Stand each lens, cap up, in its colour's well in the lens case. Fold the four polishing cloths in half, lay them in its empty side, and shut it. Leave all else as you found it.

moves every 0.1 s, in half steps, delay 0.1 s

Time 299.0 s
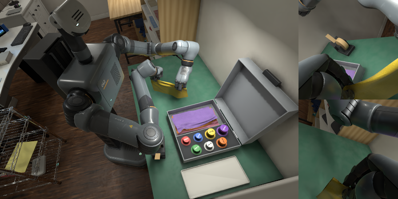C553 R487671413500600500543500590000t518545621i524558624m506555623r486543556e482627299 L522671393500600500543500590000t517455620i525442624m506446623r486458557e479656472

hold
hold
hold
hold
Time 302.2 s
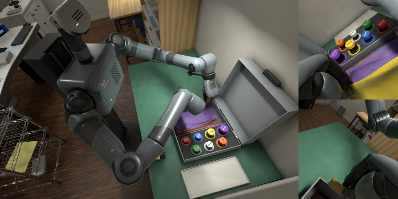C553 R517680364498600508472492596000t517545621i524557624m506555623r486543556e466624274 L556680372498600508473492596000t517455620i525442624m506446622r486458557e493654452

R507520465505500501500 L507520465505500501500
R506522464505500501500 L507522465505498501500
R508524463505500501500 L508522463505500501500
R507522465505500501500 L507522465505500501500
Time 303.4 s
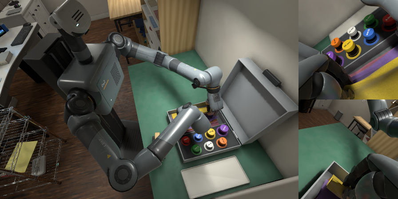C553 R519688350496599515473485595000t517545621i524557624m506555623r486543556e461629271 L559688359496599515473485595000t517455620i525442624m506446622r486458557e497653440

hold
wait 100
R499500498 L502500499
R502506492503500501500 L502506492503500501500
R502514485504500502500 L502512485505500501500
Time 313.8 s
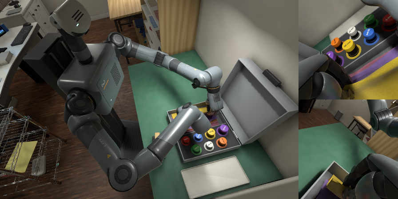C553 R519688350496599515473485595000t517545621i524557624m506555623r486543556e461629271 L559688359496599515473485595000t517455620i525442624m506446622r486458557e497653439

R502516480504500502500 L505516481
R504516479504500500500 L505516481503500501500
R503516482504500500500 L503514482505500501500
R502514485504500502500 L504512484
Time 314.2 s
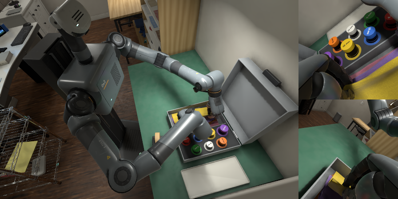C553 R520691347495598518473481594000t517545621i524557624m506555623r486543556e459631270 L560691355495598518473482594000t517455620i525442624m506446622r486458557e498652435

R503512486504500502500 L505512485504500500500
R503512486504500502500 L503512486
R500508493503500501500 L502506492503500501500
R499502498
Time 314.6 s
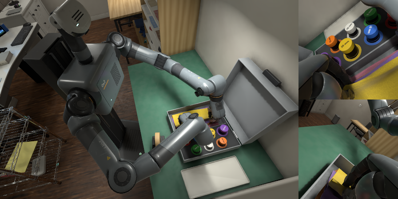C553 R521694343493598521473478594000t517545621i524557624m506555623r486543556e459633271 L561694352494598521473478594000t517455620i525442624m506446622r486458557e499650430

L498500501
hold
hold
hold
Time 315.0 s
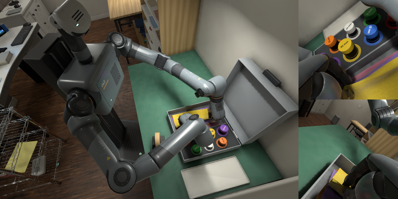C553 R521694343494597522473477594000t517545621i524557624m506555623r486543556e458633270 L560694351494597522473477594000t517455620i525442624m506446622r486458557e499650429

hold
R499500498t503521490i499487495m500488495r500499501 L502500499t503480490i499515494m500510495r500500501
R501500497t501508497i499493498m500495498r500498504 L501500497t501492497i499508497m500503498r500501504
R501500497t500492502i500502500m500504501r500496507 L501500497t500508502i500499499m500495501r500500507
R501498497t500489502i500502500m500505501r500499506 L501498497t499511503i500498500m500494502r500502509
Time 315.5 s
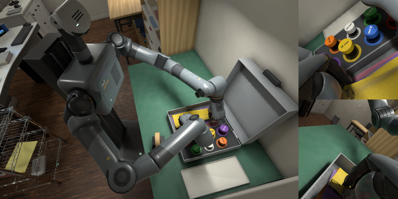C553 R521694343494597522473478594000t517544621i524558624m506555623r487542558e458633270 L561694351494597522473477594000t518456621i525442624m506446623r487458559e499650429

R501496497t499483502i501508500m500511501r500500506 L501496497t499518503i501493500m500489502
R501496497t499490502i500504501m500505501r500500505e501490497 L501496497t499511502i500496501m500494501
R501494497t500491501i501507501m500507501 L501494497t500509501i501493501m500493501
R501492497m500504500 L499492498498500501500i500496500m500496500
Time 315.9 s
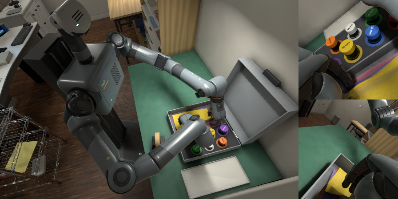C553 R521693342494597522473477594017t516530624i525563625m506563625r487540566e458632270 L561694351494597522473477594018t517471624i525437625m506436625r487460567e499649428

R499486498496500498500 L499486498496500500500
R499480498493500497500 L499478498493500497500t500501500
R499476498492500498500 L499476498491500496500
R500474500492500498500 L500476500491500496500
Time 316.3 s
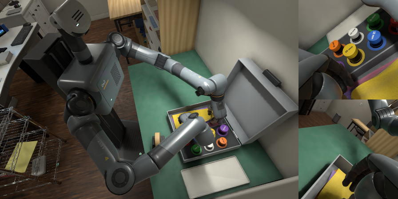C553 R521690341495598518473481594024t517526624i525567625m506567625r487540567e458630269 L561690350495598518473481594024t517474624i525433624m506433625r487460567e499649429

R502474499489500497500 L502474499492500498500
R502472499489500497500 L502472499489500497500
R500470500489500497500 L500470500489500497500
R498472501489500497500 L498472501489500497500
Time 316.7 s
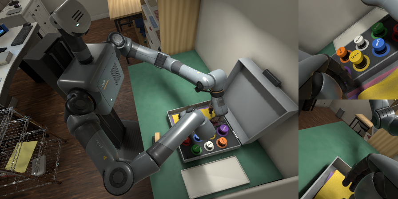C553 R521684341497599511473489596024t517526624i525567625m506567625r487540567e459626268 L561684349497599510473489596024t517474624i525433624m506433625r487460567e499650432

R498482501 L499482498
R499494498
hold
hold
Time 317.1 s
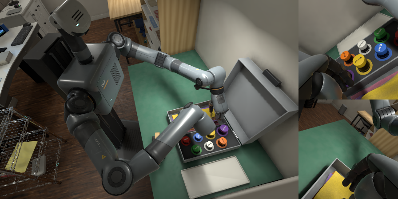C553 R521681341498600507473493596024t517526624i525567625m506567625r487540567e459623268 L561681349498600507473493596024t517474624i525433624m506433625r487460567e499650434

R496482493500504500500 L496502516497496499500t500499500i500502500m500502500
R490462487500508500500 L493506535497492499500t500495499i500501500m500502499
R487456482500508500500e475470478 L491508543496490498500t500497500m500502500
R487462478500508500500t500499500i500501500m500501500 L490508541495490499500t500495499i500501500m500502500
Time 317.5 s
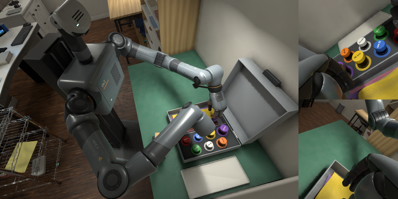C553 R520676339498600507476493597024t517526624i525567625m506567625r487540567e457621266 L560682354498600505469495595021t517471623i525434624m506434624r487460567e497653437

R486468473497514499500 L490516553495486499500t501487496i500506498m500506498r500500498
R485472472494518501500i500502500 L488524561493482497500t500498500i500504500m500504500r500500501
R483476468494518501500t500499500m500501500 L489530551496484498500r500500501
R482478466493516500500t500498500m500502500 L495532531500488500500i500501501r500500501
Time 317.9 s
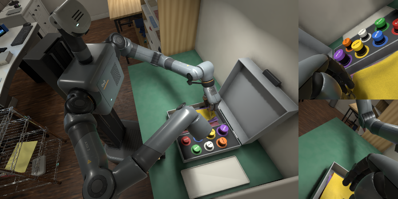C553 R517670333499600505486495599026t517526624i525568625m506568625r487540567e450615261 L558685364500600500459500591008t517463621i525438623m506439623r487460566e490659449

R483482464493518500500 L501530506t501493498i500503499m500504499r500500499
R483482461493518500500t500498500i500501500 L505524490t500500501i500501500m500500501r500500499
R483482461493518500500 L511512479t500495499i500502500m500503499
R483482464493518500500t500498500i500502500m500501500 L515504475t499504501i500499501m500498501r500500501
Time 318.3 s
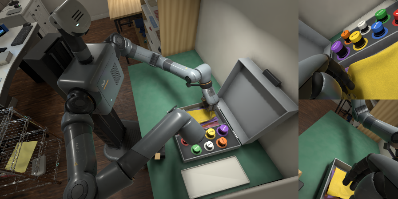C553 R513665324500600498501502600029t517524624i526569625m506570625r487540567e441610257 L559692366500600500455500589008t517464623i525440624m506440624r487460566e487662451

R482486462494518501500t500499500 L514502473
R481488460494518501500t500498500m500502500 L513500471t500504501
R480490459494518501500t500498500i500502500m500502500 L516500472
R479494457492520502500 L516502469
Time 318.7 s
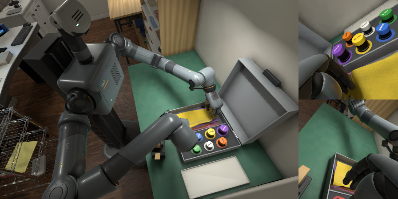C553 R509662315499600493515507599032t517522624i526571625m506571625r487540567e432604254 L562692360500600501455499589011t517467623i525439625m506439625r487460567e490660445

R477496458492522502500t500497500i500503500m500502500 L516504469
R476498456494522501500t500498500 L516504469
R477500453495524503500t500497500i500503500m500503500 L516504469
R477500453493522504500i500501500m500502500 L515504470497500499500
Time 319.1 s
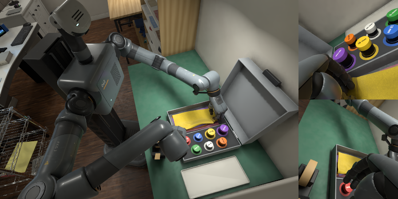C553 R504661305496599489531512594038t517520624i526574625m506573625r487540567e421599254 L566693353500600501455499589012t517468624i525439625m506439625r487460567e494658438

R477500453492522502500t500497500i500503500m500503500 L506488480495500499500
R479500457494520501500 L499468494492500495500t500501500i500498500m500498500
R486498476497512502500 L491454505493500492500
R494498494498504501500 L486446508496500493500t500502500i500498500m500498500
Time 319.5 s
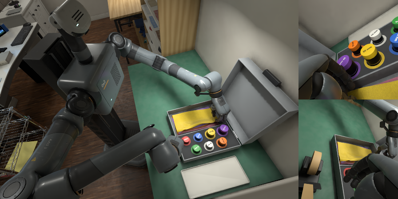C553 R499661295492599485546517587043t517517624i526577625m506576625r487540567e412593255 L567689349502600497455504589013t517468624i525438625m506438625r487460567e495657435

R500500500 L484444508496502493500t500502500i500498500m500498500
L485450507497502495500t500502500
L490468503498502497500
hold
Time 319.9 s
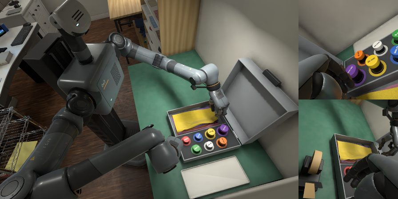C553 R499661295492598485546517587044t517517624i526577625m506577625r487540567e411593255 L564678351507600494456509589018t517470624i525436625m506436625r487460567e494657440

hold
hold
hold
hold
Le511480519
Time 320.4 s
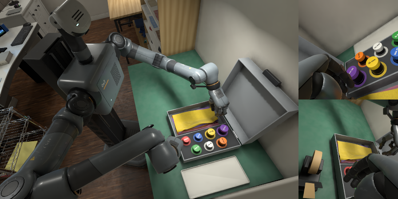C553 R499661295492598485546517587044t517517624i526577625m506577625r487540567e411593255 L564677351507600494457509590018t517470624i525436625m506436625r487460567e494657440

Le523458535
Le527448540
L500498500e523448535
Le522446529
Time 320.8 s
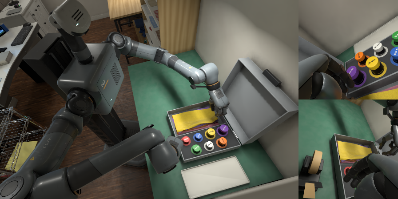C553 R499661295492598485546517587044t517517624i526577625m506577625r487540567e411592255 L563677351507600494457509590018t517470624i525436625m506436625r487460567e498649446

Le514462520
hold
hold
hold
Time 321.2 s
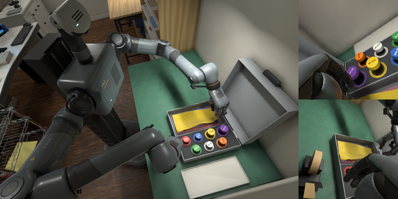C553 R499661295492598485546517587044t517517624i526577625m506577625r487540567e411593255 L563677351507600494457509590018t517470624i525436625m506436625r487460567e501641450

L499466498498500492500t500502500i500498500m500499500
L500432496496502486500m500498500
L499420494494502483500t500503500i500497500m500497500
L499422494494502483500
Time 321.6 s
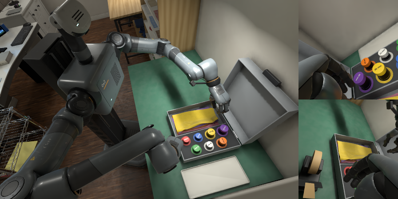C553 R499661295492598485546517587044t517517624i526577625m506577625r487540567e411593255 L564668350514599491458514590021t517472624i525434625m506435625r487460567e502640451

L500420493494504483500t500503500i500497500m500497500
L503422493494502483500i500498500
L508420493494502483500t500504500i500496500m500496500
L510420494493502481500t500502500i500498500m500498500
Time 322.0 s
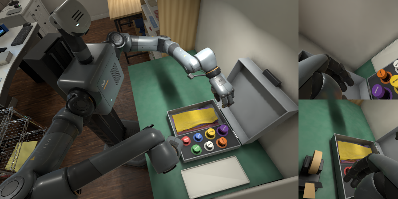C553 R499661295492598485546517587044t517517624i526577625m506577625r487540567e411593255 L565650348527595486462524589027t516475624i525431625m506431625r487460567e503636453

L511422496492500479500t500504500i500496500m500496500
L516420495492500479500t500502500i500499500m500499500
L522424498491502482500t500505500i500496500m500496500
L528428500491502482500t500502500i500499500m500499500e508474498
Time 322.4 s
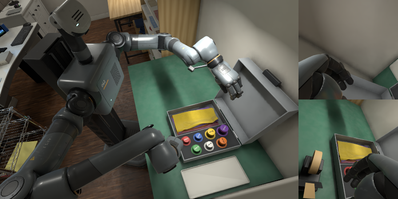C553 R499661295492598485546517587044t517517624i526577625m506577625r487540567e411593255 L568632347541589481467534588034t516478624i526428625m506428625r487460567e504631452

L535434500491500482500t500503500i500497500m500497500e507476496
L543438502491498482500e506482491
L547450504490498483500t500502500i500498500m500498500e505488490
L551460507491498485500
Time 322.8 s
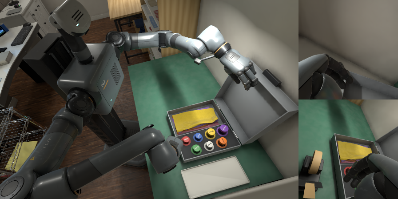C553 R499661295492598485546517587044t517517624i526577625m506577625r487540567e411593255 L576619347551582476472543586039t516481624i526425625m506425625r487460567e506626451

L554472507494498490500i500499500
L554482507497498495500
L554490507500498496500
L552498508500498496500
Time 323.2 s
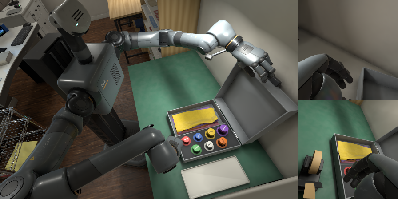C553 R499661295492598485546517587044t517517624i526577625m506577625r487540567e411592255 L589612348558577473474549583041t516482624i526424625m506424625r487460567e507623448

L551500511
L548500511498500497500
L529502506
L508500502
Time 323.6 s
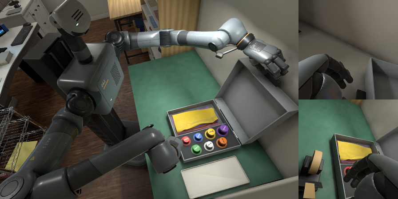C553 R499661295492598485546517587044t517517624i526577625m506577625r487540567e411592255 L600612350560575473475550583041t516482624i526424625m506424625r487460567e509620444

hold
hold
L498504501500498500500
L497510499
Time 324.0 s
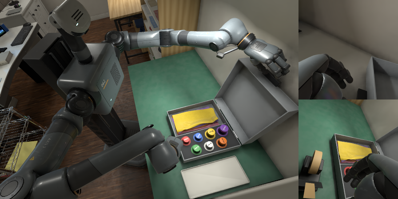C553 R499661295492598485546517587044t517517624i526577625m506577625r487540567e411592255 L600612350560575473475550583041t516482624i526424625m506424625r487460567e509620443

L497512499498498501500
L496512500
L496512500497498499500
L496510500
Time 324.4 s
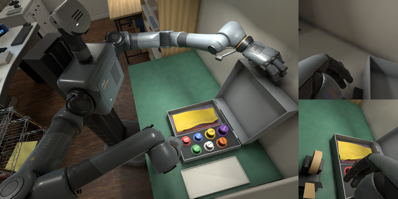C553 R499661295492598485546517587044t517517624i526577625m506577625r487540567e411592255 L600614350560575473474551582041t516482624i526424625m506424625r487460567e508622444

hold
L499504498t501501500
hold
Lt502502500
hold
L495502499498498501500t503502500
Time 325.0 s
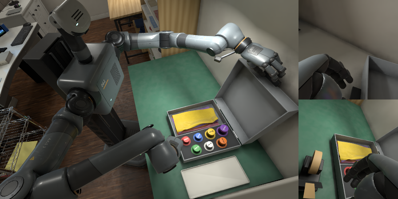C553 R499661295492598485546517587044t517517624i526577625m506577625r487540567e411592255 L599615350561574473473551582041t515481623i526424625m506424625r487460567e508624444

L490500499497496502500
L485498498495494503500t503503501
L479498496492494502500
L475498494492492502500t503504501
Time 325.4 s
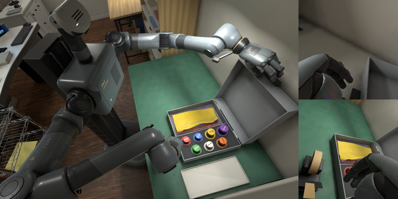C553 R499661295492598485546517587044t517517624i526577625m506577625r487540567e411592255 L597615350561575473471553580040t516481623i526424625m506424625r487460567e508625445

L474498495492490502500
L471496494489488504500
L469498495487486506500t503505500
L466498495487484506500
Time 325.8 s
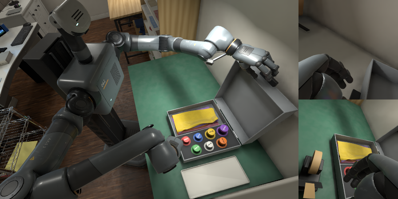C553 R499661295492598485546517587044t517517624i526577625m506577625r487540567e411592255 L591613349561574472463559572040t517481624i526424625m506424625r487460567e506630446

L464500494487482506500
L463500492489484504500t502505501
L463502492489486504500t501505501
L461504493489486504500t501505501
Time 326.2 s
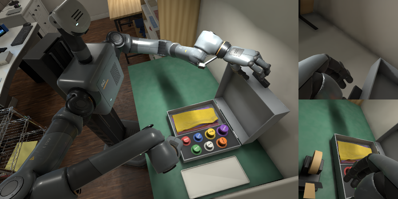C553 R499661295492598485546517587044t517517624i526577625m506577625r487540567e411592255 L583612348562573472453563562042t518482624i526424625m506424625r487460567e504637444

L458506493490486503500
L457508491490486503500e490524492
L457510491490488503500t500505500
L457512491493490504500
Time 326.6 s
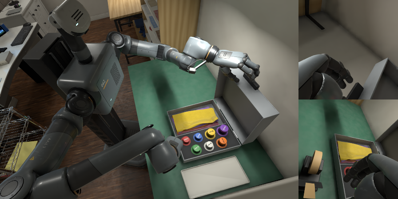C553 R499661295492598485546517587044t517517624i526577625m506577625r487540567e411592255 L574612347563573473446566552042t518483624i526424625m506424625r487460567e502643442

L457514491495490503500
L459514490495490503500t500504500
L460516492498492504500
L460516492498496504500
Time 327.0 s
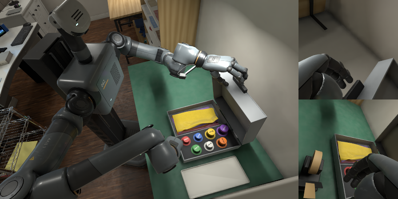C553 R498661295492598485546517587044t517517624i526577625m506577625r487540567e411592255 L563614345563573474441567544043t518484624i526424625m506424625r487460567e500648440

L460516492498498504500t499502500
L460518492499498503500
L462518490499498503500t499501500
L467516492499500503500t499501500
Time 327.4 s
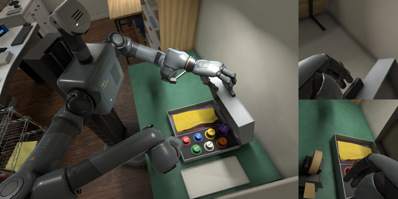C553 R499661295492598485546517587044t517517624i526577625m506577625r487540567e411592255 L554617343562574474438566542044t517484624i526424625m506424625r487460567e498651438

L473514493501500502500
L485508498501500502500t499500500
L496502500t499500500
Lt499499501
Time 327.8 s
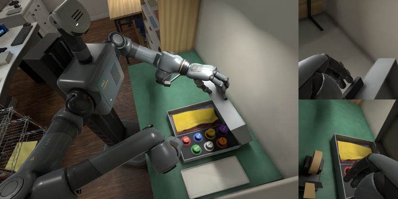C553 R499661295492598485546517587044t517517624i526577625m506577625r487540567e411592255 L549619342561575474437566542044t517485623i526424625m506424625r487460567e496654437

hold
L500500500t499498500
L495504499
L486506497e501500502
L481506495499500503500
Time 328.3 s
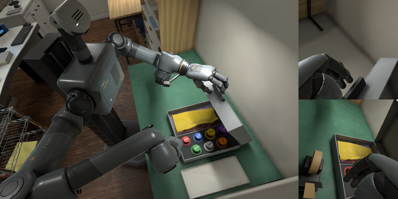C553 R499661295492598485546517587044t517517624i526577625m506577625r487540567e411592255 L549620342561575474437565542042t516483624i526424625m506424625r487460567e496654437

L481506495t501500500
L478508495
L475512494
L474516495499500503500
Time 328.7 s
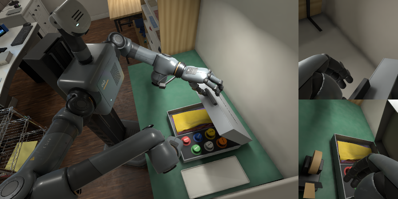C553 R499661295492598485546517587044t517517624i526577625m506577625r487540567e411593255 L543622341560576474437565542042t517483624i526424625m506424625r487460567e496655436

L469518495
L465522493498502501500
L463526492
L458532493497502499500
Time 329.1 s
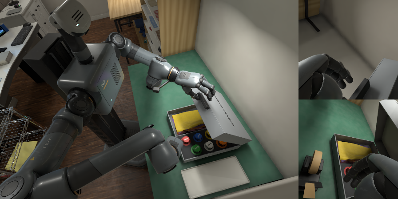C553 R499661295492598485546517587044t517517624i526577625m506577625r487540567e411593255 L536626339559576473436565542042t517483624i526424625m506424625r487460567e493658436

L455538492497502499500
L457542491497504499500e479520512
L460544492t499498499e480518514
L461546493499502498500e478520513
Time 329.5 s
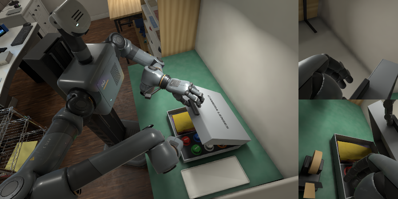C553 R499661295492598485546517587044t517517624i526577625m506577625r487540567e411593255 L527635337559575470438566542043t517483624i526424625m506424625r487460567e489663438

L463548492497502499500e476522514
L465548493497504499500
L466550495
L469552495502502499500
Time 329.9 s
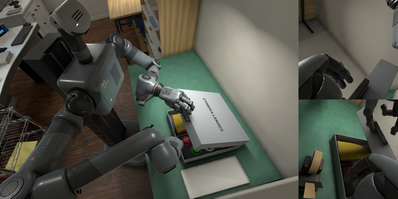C553 R499661295492598485546517587044t517517624i526577625m506577625r487540567e411593255 L518645335559574468439567542042t517482623i526424625m506424625r487460567e484668441

L473552493502502499500t499500500i500499500m500499500
L478550495499502498500
L481546495499504498500t499501501i500498500m500498500
L484544496i500499500e490506515
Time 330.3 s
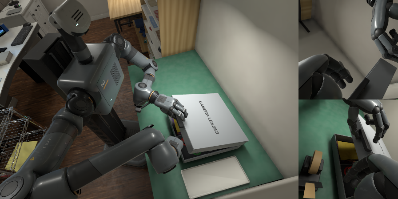C553 R499661295492598485546517587044t517517624i526577625m506577625r487540567e411592255 L512657334560573467441568542043t517483623i526423625m506424625r487460567e478672444

L486544497500502500500t500501501i500499500e491504512
L489540497500502500500e488504512
L489536497i500499500m500499500e490504511
L492534498500502500500
